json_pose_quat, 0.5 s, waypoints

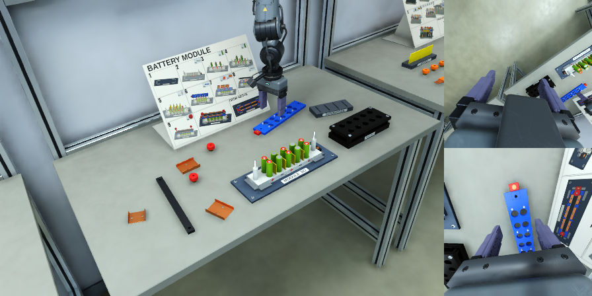R 95 -552 72, -1 0 -100, -45 -89 0, 70. L 318 -40 348, 0 0 -100, 0 -100 0, 94. Base. Camera 1215 -317 747, -75 -30 -59, -31 95 -8
{"right": {"position": [0.095, -0.552, 0.072], "rotation": [0.000, -0.973, 0.232, 0.004], "gripper": 0.070}, "left": {"position": [0.318, -0.040, 0.348], "rotation": [0.000, 1.000, 0.000, 0.000], "gripper": 0.094}, "base": [0.000, 0.000, 0.000]}

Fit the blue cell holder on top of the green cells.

{"right": {"position": [0.086, -0.558, 0.046], "rotation": [0.000, -0.974, 0.228, 0.003]}, "left": {"position": [0.318, -0.039, 0.348]}}
